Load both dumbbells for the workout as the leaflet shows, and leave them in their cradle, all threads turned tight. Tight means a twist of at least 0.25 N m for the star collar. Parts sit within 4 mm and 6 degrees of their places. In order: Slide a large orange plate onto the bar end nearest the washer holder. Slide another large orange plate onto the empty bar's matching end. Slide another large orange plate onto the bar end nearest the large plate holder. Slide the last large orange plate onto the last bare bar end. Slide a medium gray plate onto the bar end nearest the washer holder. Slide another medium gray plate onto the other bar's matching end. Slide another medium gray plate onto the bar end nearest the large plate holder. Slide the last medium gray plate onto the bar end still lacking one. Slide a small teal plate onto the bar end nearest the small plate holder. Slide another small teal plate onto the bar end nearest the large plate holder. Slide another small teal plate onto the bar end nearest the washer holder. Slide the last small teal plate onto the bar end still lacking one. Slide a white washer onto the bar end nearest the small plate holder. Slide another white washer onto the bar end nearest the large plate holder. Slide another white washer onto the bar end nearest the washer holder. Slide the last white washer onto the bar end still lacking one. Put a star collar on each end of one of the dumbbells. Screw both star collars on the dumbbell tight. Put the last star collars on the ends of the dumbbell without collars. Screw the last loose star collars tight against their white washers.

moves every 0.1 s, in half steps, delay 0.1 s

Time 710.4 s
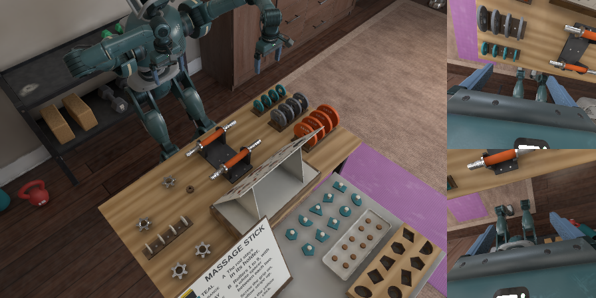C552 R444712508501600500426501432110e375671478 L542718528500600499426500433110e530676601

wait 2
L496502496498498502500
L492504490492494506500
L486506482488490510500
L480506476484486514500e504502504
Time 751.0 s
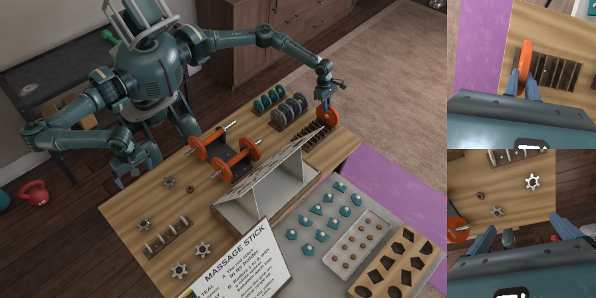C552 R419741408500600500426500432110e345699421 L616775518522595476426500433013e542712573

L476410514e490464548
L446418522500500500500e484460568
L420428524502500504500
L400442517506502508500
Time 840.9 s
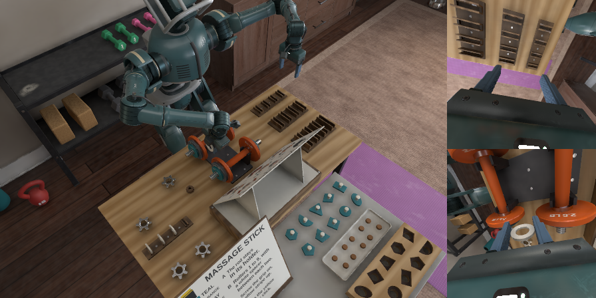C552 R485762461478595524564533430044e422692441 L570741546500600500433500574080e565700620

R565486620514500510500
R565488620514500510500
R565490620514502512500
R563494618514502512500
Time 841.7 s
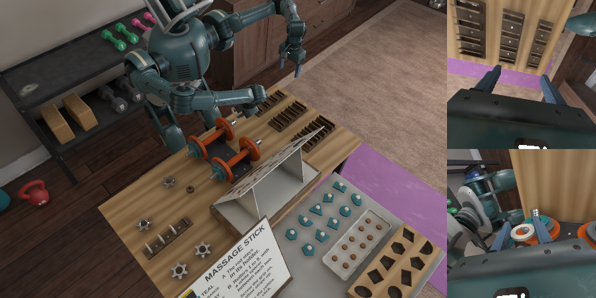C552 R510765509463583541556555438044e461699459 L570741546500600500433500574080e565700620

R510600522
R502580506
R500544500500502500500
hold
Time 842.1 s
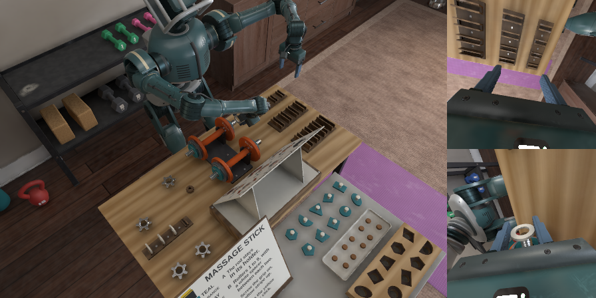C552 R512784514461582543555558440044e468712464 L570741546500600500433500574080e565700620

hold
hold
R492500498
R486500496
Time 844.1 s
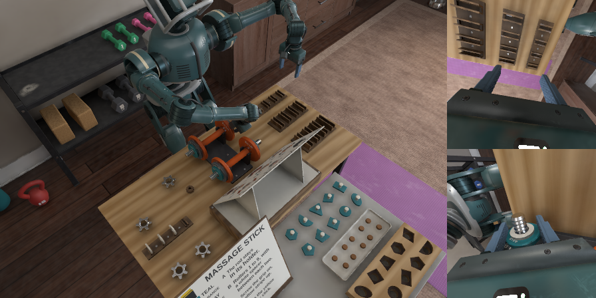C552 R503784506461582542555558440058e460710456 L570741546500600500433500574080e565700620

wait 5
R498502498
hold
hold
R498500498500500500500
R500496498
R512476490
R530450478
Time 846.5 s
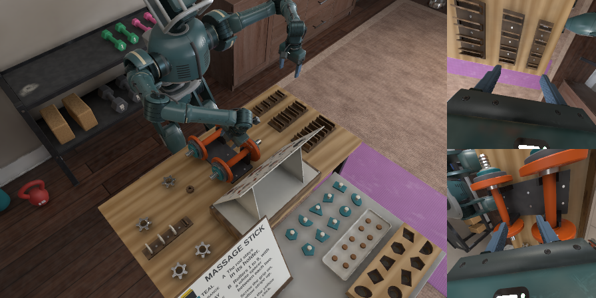C552 R499759459475592529562538432058e438694445 L570741546500600500433500574080e565700620

R431510392488500490500e424496480
R431512392488498490500
R431510394488498490500
R431512392486500490500
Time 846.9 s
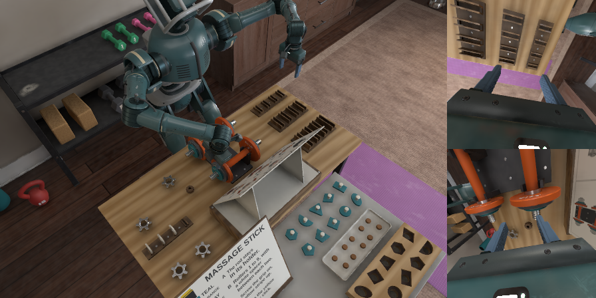C552 R482761432483597519566525429058e418695440 L570741546500600500433500574080e565700620

R431510394486500488500
R429510392488500488500
R431510394488500490500
R431514392488500490500
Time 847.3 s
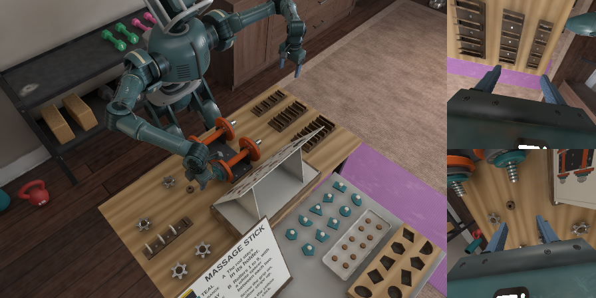C552 R469763412491599511567514427058e407697439 L570741546500600500433500574080e565700620

R435522398488500490500e474518498
R437536404490500492500e486522498
R450562422492500494500e500534494
R462582440494502496500e510540494
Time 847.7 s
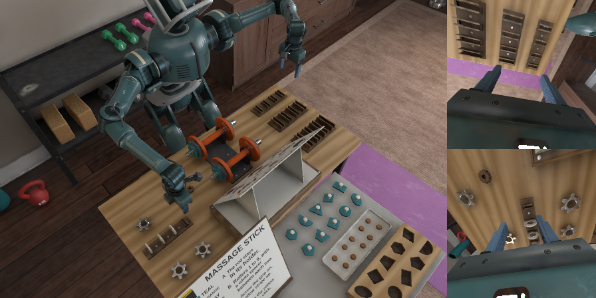C552 R454769388498600503568503426058e402704438 L570741546500600500433500574080e565700620

R478582466496500498500e512542494
R492568486e512534496
R500538496
hold
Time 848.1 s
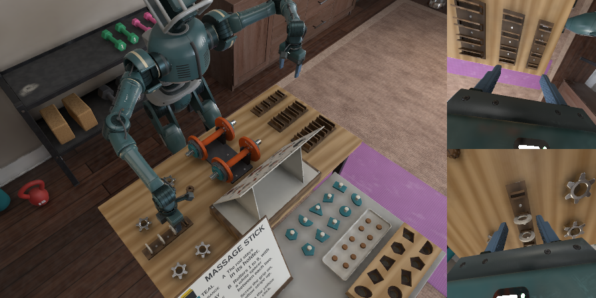C552 R449784381500600501568501427058e404710437 L570741546500600500433500574080e565700620

hold
hold
R500524500498502500500
R500546500
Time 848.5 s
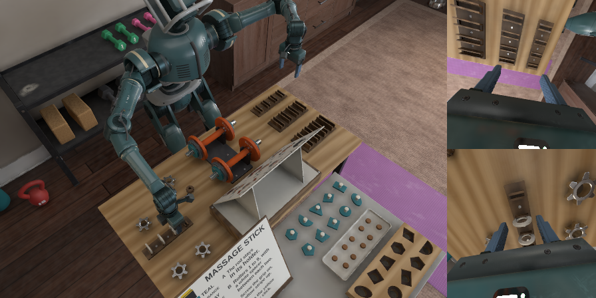C552 R450786381500600500568500426058e404711437 L570741546500600500433500574080e565700620

R500554500
R502542500
R502524502
hold
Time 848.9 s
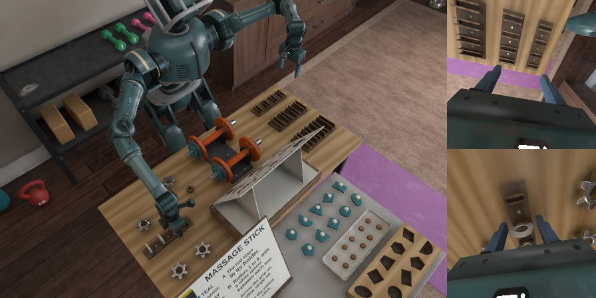C552 R450795381500600500567500426058e406715437 L570741546500600500433500574080e565700620

R500500500
R498498500500500500460
R500498500500500500460
R500500500500500500460
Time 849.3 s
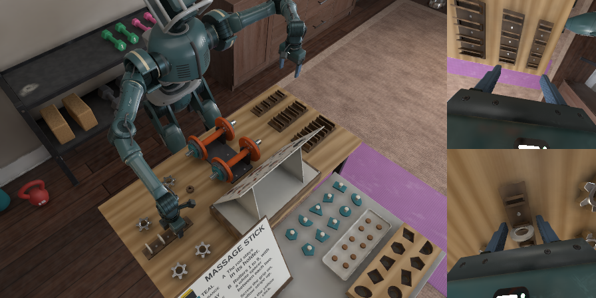C552 R450796381500600500567500426055e406716437 L570741546500600500433500574080e565700620

R500500500500500500460
R500500500500500500490
R500500498500500500490
R500500500500500500490
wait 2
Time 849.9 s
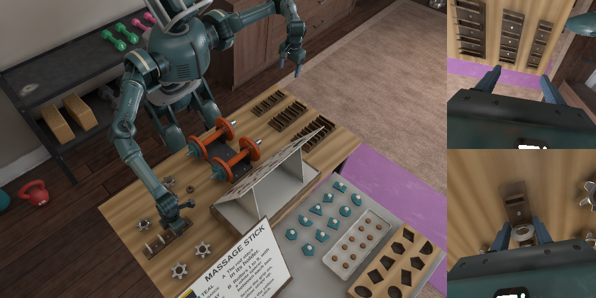C552 R450796381500600500567500426044e406716437 L570741546500600500433500574080e565700620

hold
hold
R500470500
R502436500
R506404504
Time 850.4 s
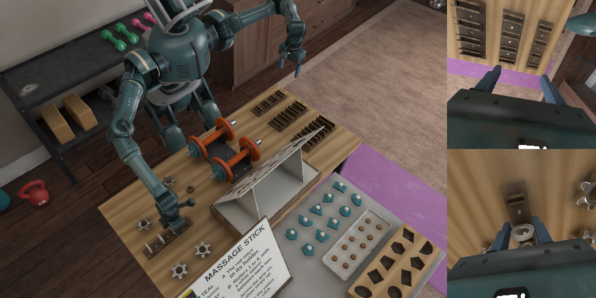C552 R450790381500600499567499426044e404712437 L570741546500600500433500574080e565700620

R512388514
R530392532
R546410550502500502500e498450508
R564438570
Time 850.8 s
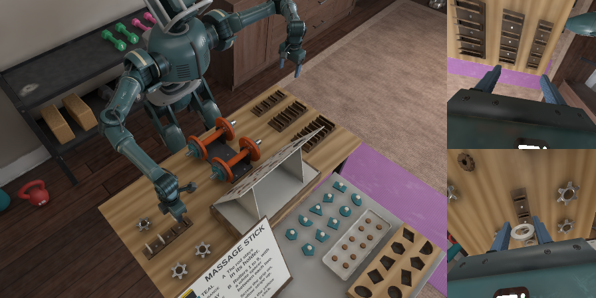C552 R456768388500600499567500426044e401701439 L570741546500600500433500574080e565700620

R576464582
R584480592504500502500
R587490596
R589494598
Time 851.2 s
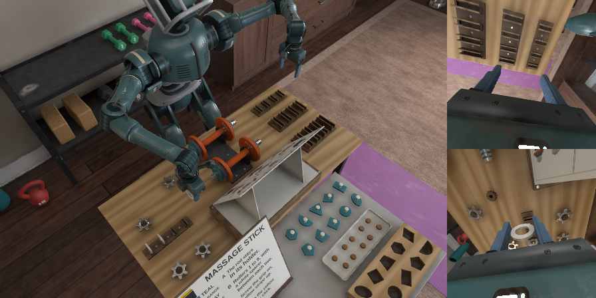C552 R470762404498600501567502426044e404697439 L570741546500600500433500574080e565700620

R587494596502500500500e552478506
R587494596
R587494596502500502500
R587494596
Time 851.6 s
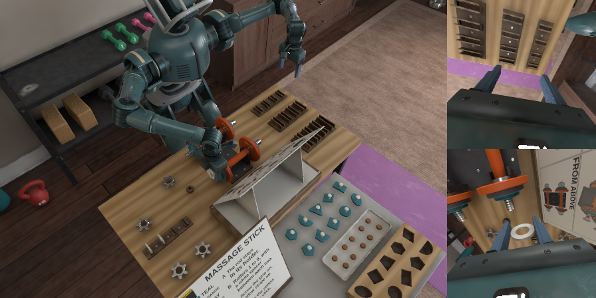C552 R489761425498600502567503426044e416693440 L570741546500600500433500574080e565700620

R589494596502500502500
R589494598
R587494596502500500500
R587494596502500500500
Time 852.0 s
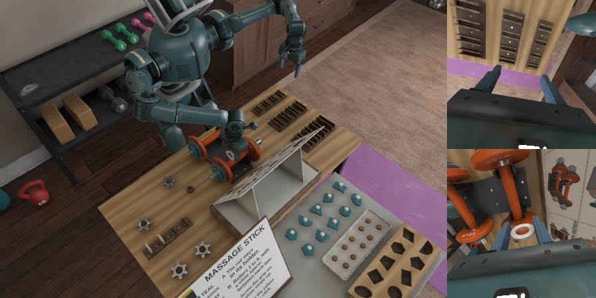C552 R508760446496600503567505426044e433691444 L570741546500600500433500574080e565700620

R589494596
R589498596502500500500e590504554
R587504596504500500500e590508562
R578522588
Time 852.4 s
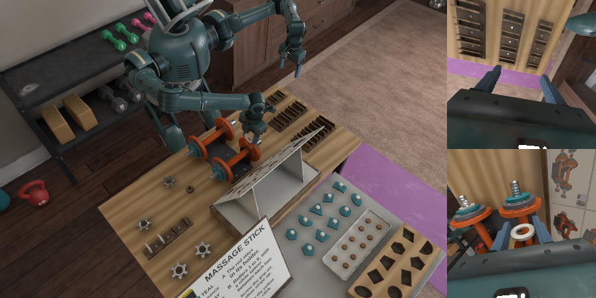C552 R529759470495600505567508426044e458692458 L570741546500600500433500574080e565700620

R566548574500500500500
R548582554
R530604534500500500500
R514596514
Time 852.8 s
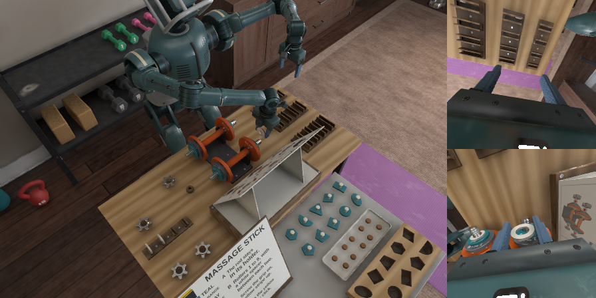C552 R539772482494600506567508426044e468699466 L570741546500600500433500574080e565700620

R504576504
R500540498
hold
R500500500
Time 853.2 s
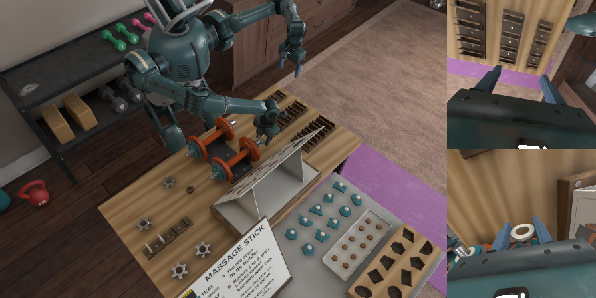C552 R540785483494600506567508426044e472709468 L570741546500600500433500574080e565700620

hold
hold
R496496496
R494492492
R492494490
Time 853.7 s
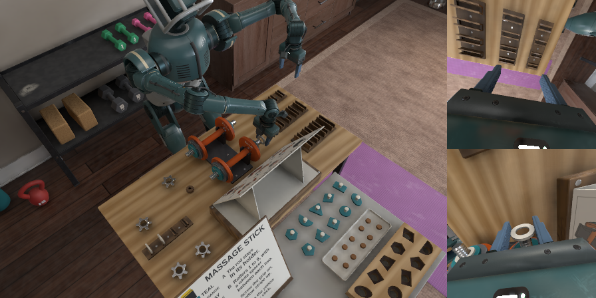C552 R539784482495600506567508426044e471708468 L570741546500600500433500574080e565700620

R490498492
R490500490
R488500488
R480500482
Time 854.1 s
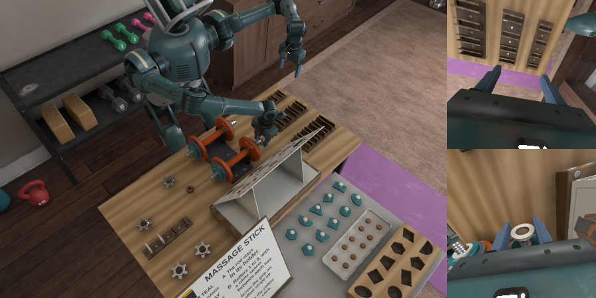C552 R538784480495600506567508426044e470707466 L570741546500600500433500574080e565700620

R472500474
R470500474
R476500480
R488500490
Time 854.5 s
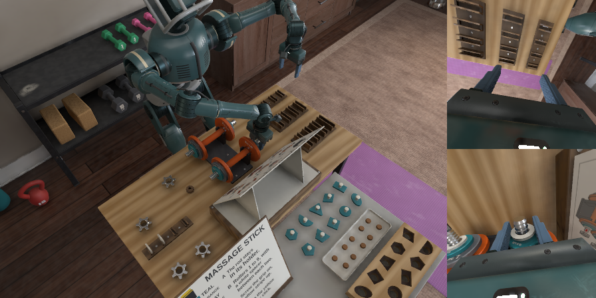C552 R532784475495600506567508426044e464705460 L570741546500600500433500574080e565700620

R496500496500500500514
hold
hold
hold
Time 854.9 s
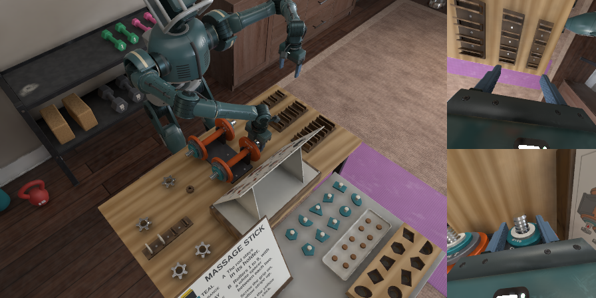C552 R531784475495600506567508426058e464705460 L570741546500600500433500574080e565700620

R500500498500500502500
hold
hold
R498500500500500500500
hold
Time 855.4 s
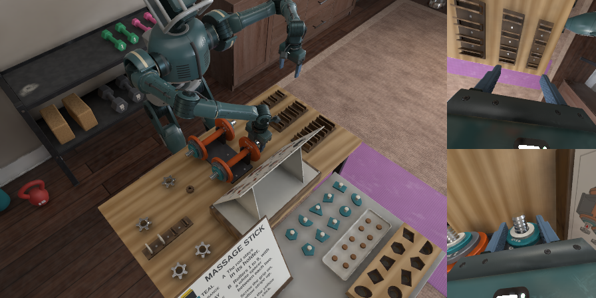C552 R531784475494600506567508426058e464705460 L570741546500600500433500574080e565700620

R500500498
hold
hold
hold
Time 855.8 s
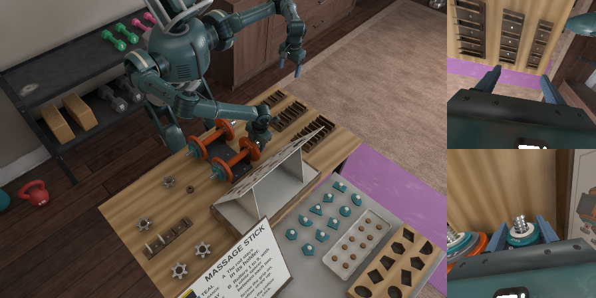C552 R531784475494600506567508426058e464705460 L570741546500600500433500574080e565700620

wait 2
R500470498
R502436494500496500500
R502400488500486498500
R498382482500472498500
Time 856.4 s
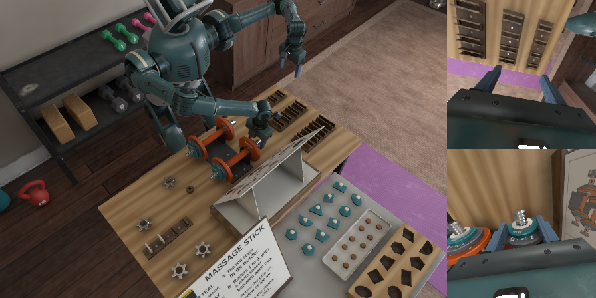C552 R532772473495600506570508429058e462699459 L570741546500600500433500574080e565700620

R484392468500460496500
R466416452500450496500
R448454438500442496500
R436484428500434494500
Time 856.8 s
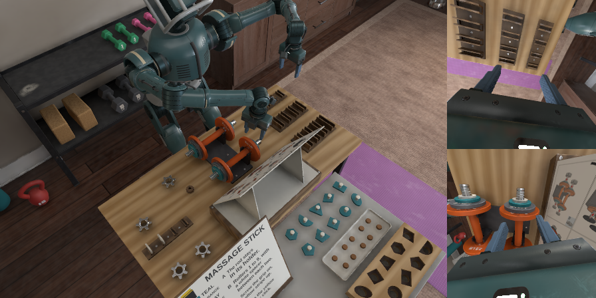C552 R525754464496600503591505459058e452691454 L570741546500600500433500574080e565700620

R430508424498430494500
R428518424498428496500
R428524426498428496500
R428526426498428496500
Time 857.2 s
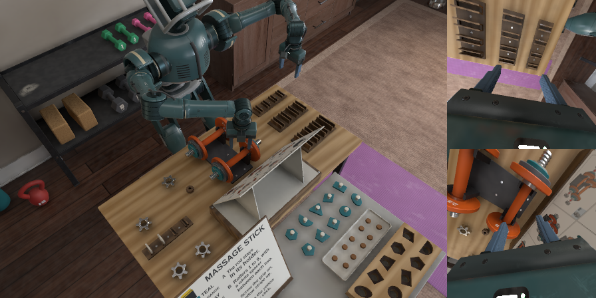C552 R511756449499600501600501503058e439692446 L570741546500600500433500574080e565700620

R428526426496428498500
R428526424496428498500e426516480
R430524426496430498500
R430524426494430498500
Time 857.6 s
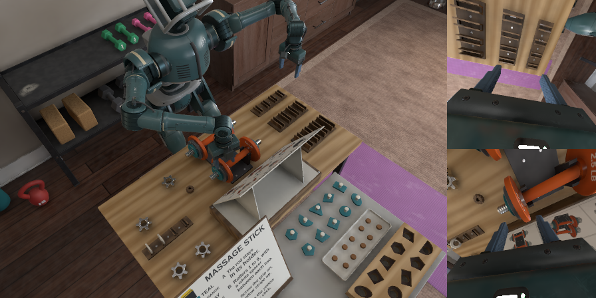C552 R494762431502600498581499559058e418698439 L570741546500600500433500574080e565700620

R430524426494428498500
R428526426494426500500
R428524426492428500500
R430524426492430500500
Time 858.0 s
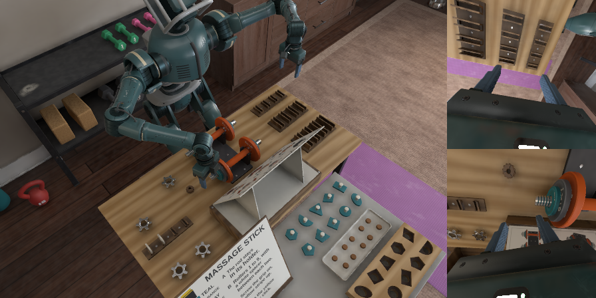C552 R481767417505600495545503589058e407702438 L570741546500600500433500574080e565700620

R428526426492428502500e448514504
R430524426492428502500
R428524426492426502500
R428526426492428502500
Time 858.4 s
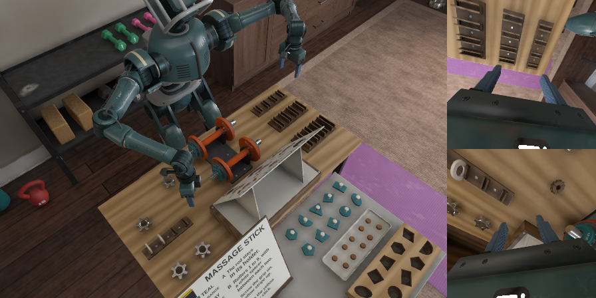C552 R466772401508599491494509599058e396705439 L570741546500600500433500574080e565700620

R424526420490430502500
R420526418490434504500
R416532414490442504500
R416536416492456502500
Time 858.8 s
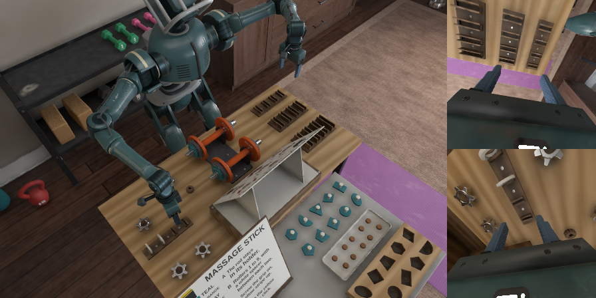C552 R449778383511599489447515583058e389710440 L570741546500600500433500574080e565700620

R432538432496474502500
R456534454498488502500
R480522476
hold
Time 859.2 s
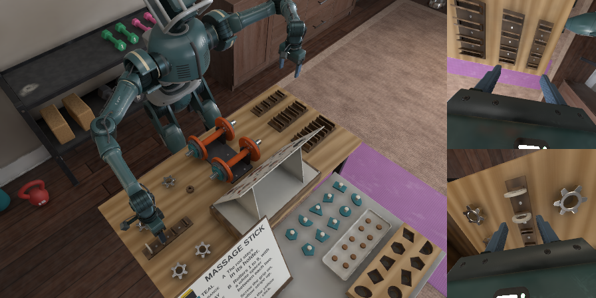C552 R436786370512599488434517573058e391716439 L570741546500600500433500574080e565700620

hold
hold
R500522496
R502544492
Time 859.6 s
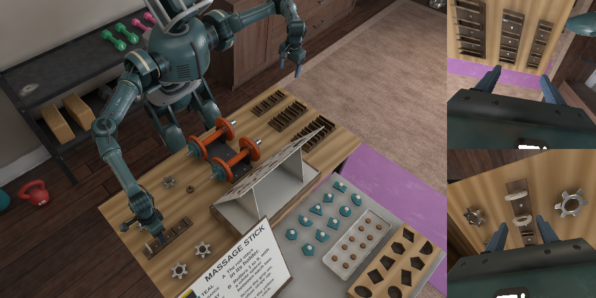C552 R436786370511599487434517573058e391716439 L570741546500600500433500574080e565700620

R502550492
R502540494
R502524496
hold
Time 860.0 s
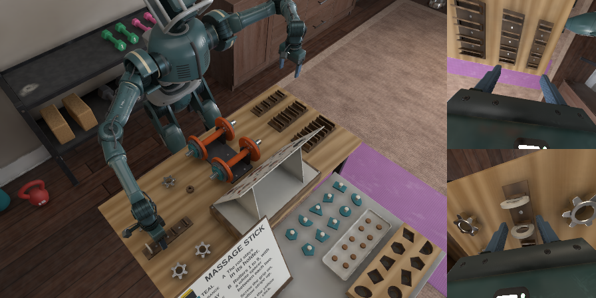C552 R436796368511599488434517573058e395720439 L570741546500600500433500574080e565700620

R500500500
R500498500498500500460
R500500500498500500460
R500500500500500500460
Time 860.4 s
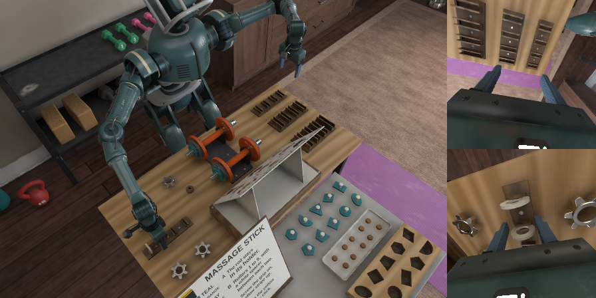C552 R437796368512598486434518573046e395721439 L570741546500600500433500574080e565700620

R498500500500500500460
R500500500500500500490
R500500500500500500490
R500500500500500500490
hold
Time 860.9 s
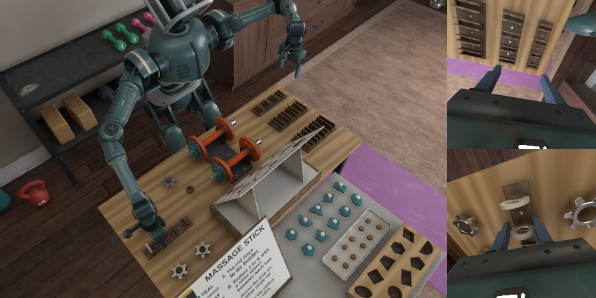C552 R437796368511598487434518573045e395721439 L570741546500600500433500574080e565700620

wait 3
R500478502e496480498
R504456506e486474500
R522456528e476472502
R542468554502500500500
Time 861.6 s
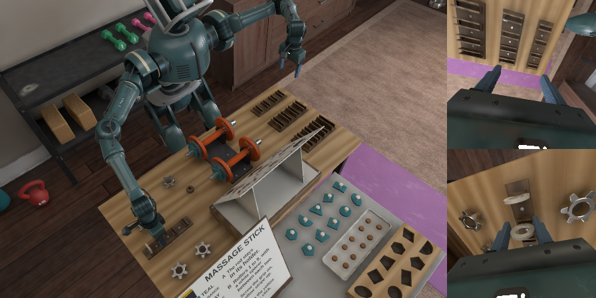C552 R438789371512598486434518573045e392716439 L570741546500600500433500574080e565700620

R558480578504500502500
R568488594504500504500
R577492604504500504500
R577494604504500504500
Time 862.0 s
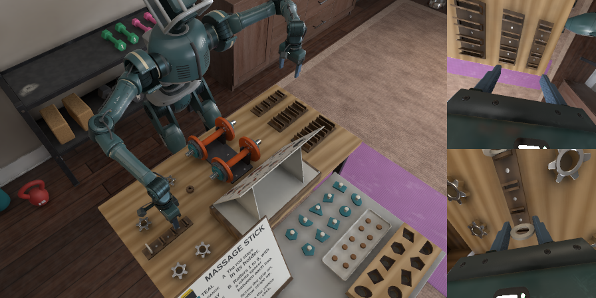C552 R452786390509599489433515573045e389712440 L570741546500600500433500574080e565700619

R575496602506500504500
R577496602e534488492
R577494602504500502500e540488492
R573494596504500502500e548488492
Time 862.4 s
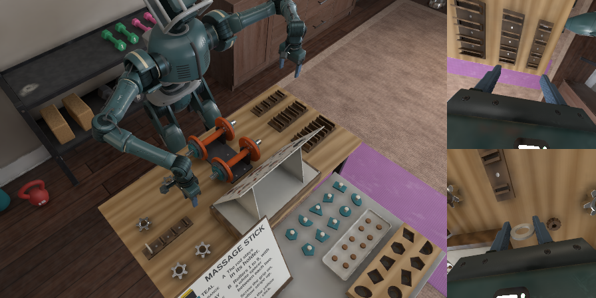C552 R466785409507599491433511573045e393711439 L570741546500600500433500574080e565700620

R560498580
R544498558
R524498532
hold
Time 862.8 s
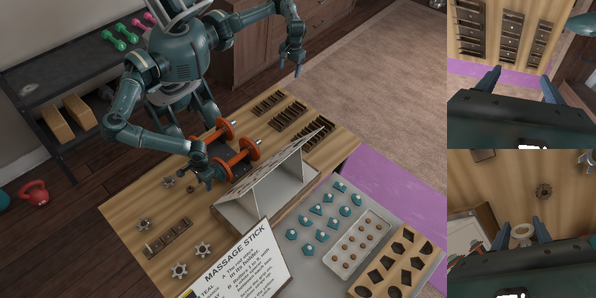C552 R478785425506600493433509574045e403709438 L570741546500600500433500574080e565700620

R500500500
hold
R500500500
R506498504
R514498508
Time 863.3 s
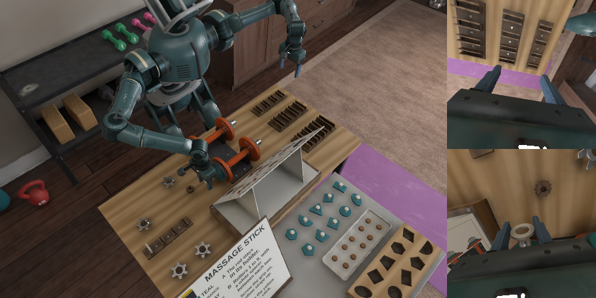C552 R478785426506600493433509574045e403709438 L570741546500600500433500574080e565700620

R514498508
R512500508
R510500508
R510500510
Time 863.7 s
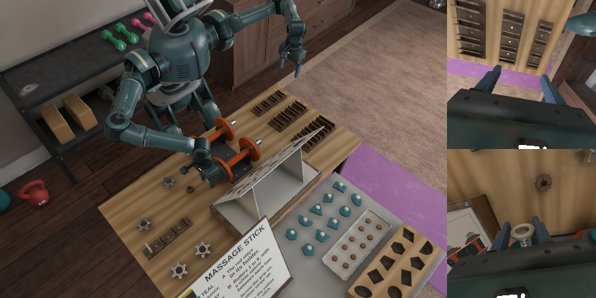C552 R481784427506600493433509574045e405709437 L570741546500600500433500574080e565700620

R520500518
R530500528
R530500528
R522500520
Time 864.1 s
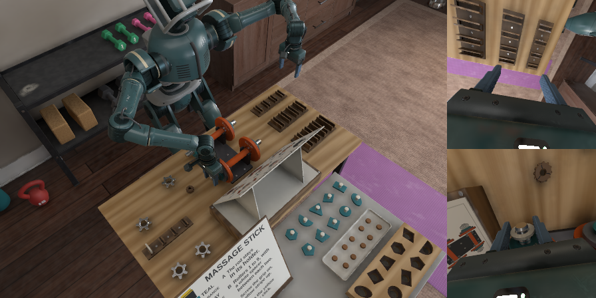C552 R486784432506600493433509574045e410709437 L570741546500600500433500574080e565700620

R510500510
R504500504500500500513
hold
hold
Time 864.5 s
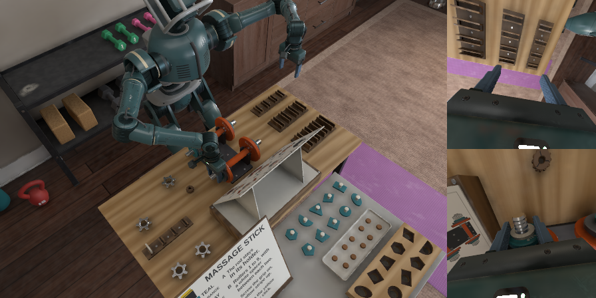C552 R488784434506600493433509574055e412709437 L570741546500600500433500574080e565700620

hold
hold
hold
R492482494
R478468482500500500503
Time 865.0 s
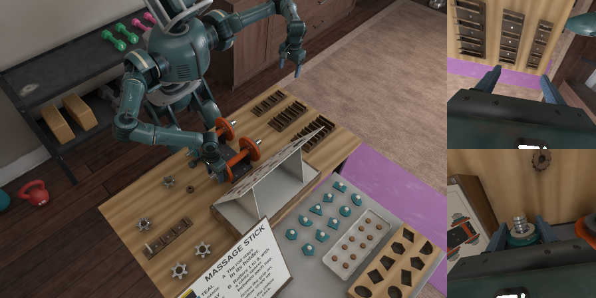C552 R488784434506600493433509574058e412709437 L570741546500600500433500574080e565700620

R450468452e450486502
R426480422e426490506
R413494404498500498500
R411504400
